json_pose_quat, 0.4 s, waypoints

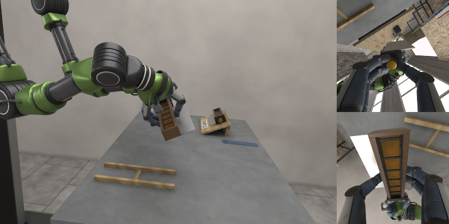R 695 -253 210, 27 57 -77, -90 -14 -42, 38, tips 0 -26 144, 12 29 146, -12 29 146. L 670 -154 234, 25 -93 -26, 79 4 62, 9, tips 0 13 144, 12 -13 145, -12 -12 145. Base. Camera 753 -922 408, -8 96 -27, 99 10 7
{"right": {"position": [0.695, -0.253, 0.210], "rotation": [0.330, -0.750, 0.569, 0.069], "gripper": 0.038, "thumb": [0.000, -0.026, 0.144], "index": [0.012, 0.029, 0.146], "middle": [-0.012, 0.029, 0.146]}, "left": {"position": [0.670, -0.154, 0.234], "rotation": [0.580, 0.668, 0.429, -0.183], "gripper": 0.009, "thumb": [0.000, 0.013, 0.144], "index": [0.012, -0.013, 0.145], "middle": [-0.012, -0.012, 0.145]}, "base": [0.000, 0.000, 0.000]}

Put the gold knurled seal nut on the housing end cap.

{"right": {"position": [0.695, -0.252, 0.212], "rotation": [0.311, -0.753, 0.574, 0.086], "gripper": 0.023, "thumb": [0.000, 0.002, 0.133], "index": [0.012, 0.005, 0.139], "middle": [-0.012, 0.004, 0.138]}, "left": {"position": [0.670, -0.158, 0.238], "rotation": [0.602, 0.733, 0.306, -0.078], "gripper": 0.000, "thumb": [0.000, -0.009, 0.133], "index": [0.012, 0.008, 0.135], "middle": [-0.012, 0.008, 0.136]}}
